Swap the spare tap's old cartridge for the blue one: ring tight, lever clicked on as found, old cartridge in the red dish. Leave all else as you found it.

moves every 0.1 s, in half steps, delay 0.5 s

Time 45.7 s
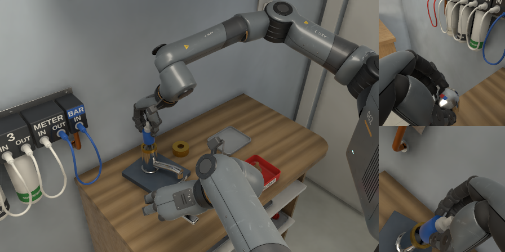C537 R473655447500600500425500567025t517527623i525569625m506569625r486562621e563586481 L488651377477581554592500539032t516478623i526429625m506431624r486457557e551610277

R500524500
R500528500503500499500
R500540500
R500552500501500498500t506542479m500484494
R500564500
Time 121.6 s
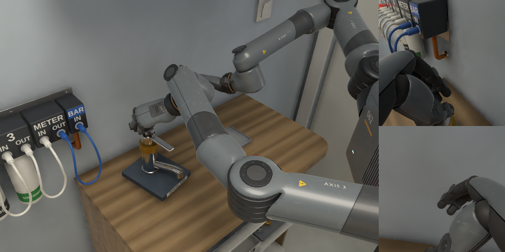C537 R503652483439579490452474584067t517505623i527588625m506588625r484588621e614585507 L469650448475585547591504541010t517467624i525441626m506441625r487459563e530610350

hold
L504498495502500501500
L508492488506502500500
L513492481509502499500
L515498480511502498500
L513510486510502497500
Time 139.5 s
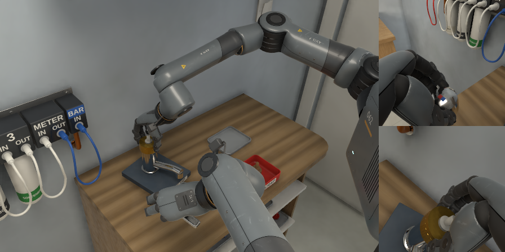C537 R473668447500600500426500568048t515517624i527580625m506581625r485573621e561593480 L489653378477581554592500539033t516478623i526429624m506430625r486457557e550606278

R500498500500502500500t500499500i500501500m500501500r500502500
Rt500499500i500502500m500502500r500503500
R502498501t500499500i500502500m500502500r500503500
R512500515t501495499i501505500m500505500r499507500
R521502524500498500500t501488499i501509500m500509500r499512500
R530502512t501492500i501507500m500506500
R528500493t501497501i500502500m500501500e510486508
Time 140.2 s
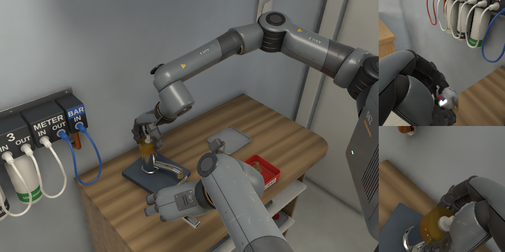C537 R473668447500600500426500568052t515513624i527582625m506583625r485574621e561593481 L489653378477581554592500539033t516478623i526429624m506430625r486457557e550606278

R501498473i500498500m500497500
R473498461t501502500i500496500
R459500452i499494500
R460500450i499493500m500497499
R471500443i500497500
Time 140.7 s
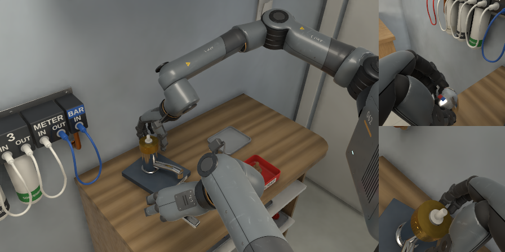C537 R476668450500600500426500567068t516505623i527590625m506590625r484585621e564592484 L489653378477581554592500539033t516478623i526429624m506430625r486457557e550606278

R485500438m500495499r500497500
R506500439i500501500m500498500r501492500
R529500447m500500501r501488500
R550500464r501484501
R565500489m500501500r502483501
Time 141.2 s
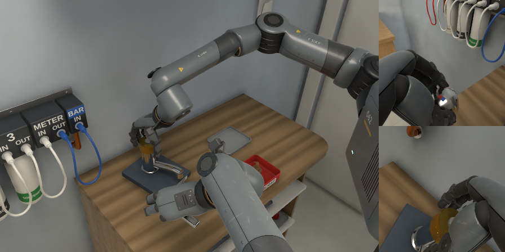C537 R471668441500600500426500568067t517506624i527587625m506591625r484590621e558592476 L489653379477581554592500539033t516478623i526429624m506430625r486457557e550606278

R566500523r501490500 L507494505
R557504543498506499500 L503498510
R544506549r500501500
R537510557r500505500 L496502501
R530510561m500511501r499506500 L497500501
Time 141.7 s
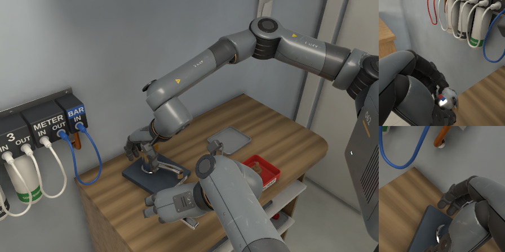C537 R472668426500600500424500565065t517506623i527587625m506587625r483591620e554592470 L488653377477581554592500540033t516478623i526429624m506430625r486457557e550606277

R521508562m500512501
R500508561m500508500 L497500501
R479510556i501507500m500501500r500501500
R457510540i501510500m500497500
R440510520i501511500 L494504498
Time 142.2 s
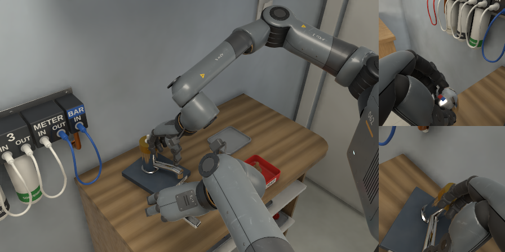C537 R487666434499600501425498567061t517506623i527587625m506579624r484583621e562588481 L489653378477581554592500539033t516478623i526429624m506430625r486457557e550606278

R436506490i501509499 L495504496
R443504463 L498502493
R453502452i500499500
R461498453i500496501
R466500450i500495501 L501498503
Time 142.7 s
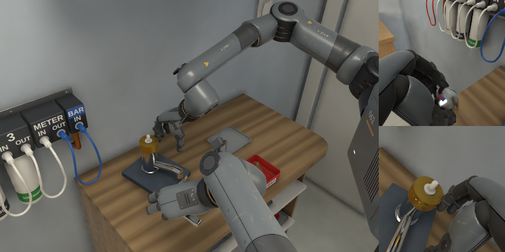C537 R487667449499600500427499568064t517506623i527583625m506590625r484587621e568588488 L490652379477581554592500539033t516478623i526429624m506430625r486457557e549606278

R473500448m500493499 L501498504
R493500440i500497500m500494499
R513500439m500499500r501491501
R536500451r501487501
R557500471r501484501 L504496499
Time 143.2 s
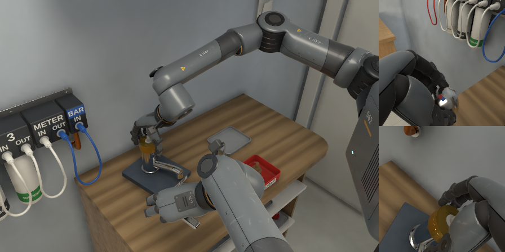C537 R472667442500600500427500568070t517506623i528592624m506593625r484589621e559592478 L489653378477581554592500539033t516478623i526429624m506430625r486457557e550606277

R566500504m500501500r501485501 L505496504
R563504532
R552508545 L501498509
R542510550r500502500
R537510557m500508501r499506500 L497502501
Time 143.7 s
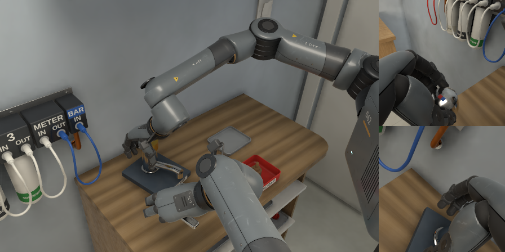C537 R469667429500600500425500566065t517506623i527588625m506586624r483597620e554593470 L488653378477581554592500540033t516478623i526429624m506430625r486457557e550606278

R530510561m500511501r499507500 L497502501
R513508561m500512501e531492532
R494510561m500504500 L498500499
R472510552i501508500m500499500
R451512538i501510500m500497500 L494502498
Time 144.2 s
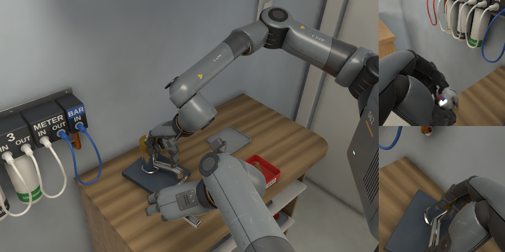C537 R486666432498600501425498566061t517506623i527588625m506579623r484580621e561589479 L489652378477581554592500539033t516478623i526429624m506430625r486457557e550606278

R437510510i501511499
R436506482i501506499 L495502496
R448502461
R459500454i500497500
R461498455500508500500i500496501
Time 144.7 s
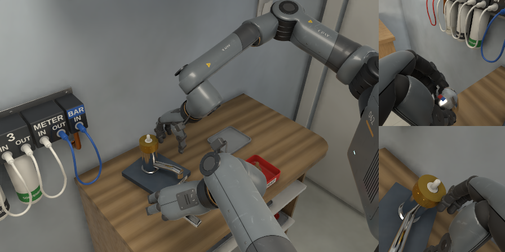C537 R489666447499600501427499568063t517506623i527581625m506590625r484587621e569587487 L490652379477581554592500539033t516478623i526429624m506430625r486457557e550606278

R461500461500518500500i500496501m500493500 L501500503t508455480
R472500490500524500500i500496500m500493499 L501500503
R490500522500524500500m500497500
R519498538499524502500i500499500m500501500r500495500
R539498541499524502500r500498500
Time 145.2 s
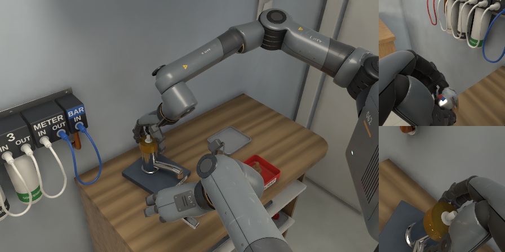C537 R475667445500600500427500568070t517506623i528593624m506592625r484587621e560591479 L488653378477581554592500539033t516478623i526429624m506430625r486457557e550606277

R529498525500516500500r500500499 L501498503
Rr500501500
hold
hold
Rt500503500i500497500m500497500r500497500
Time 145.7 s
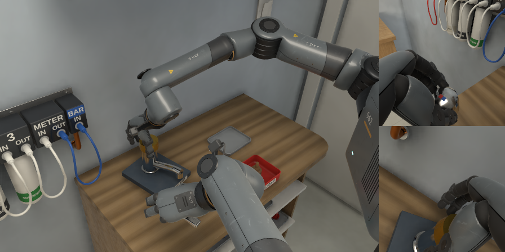C537 R469667444500600500442500581065t517506623i527587624m506586625r484587621e555593472 L489653378477581554592500539033t518478623i526429625m506430625r486457557e550606278

Rt500509500i499491500m500492500r501491500
Rt500512500i499488500m500488500r501488500 Lt505455480
Rt500507500i499493500m500492500r501493500
Rt501511499i500495499m500499499r500498500
Rt502530494i499485498m500495498
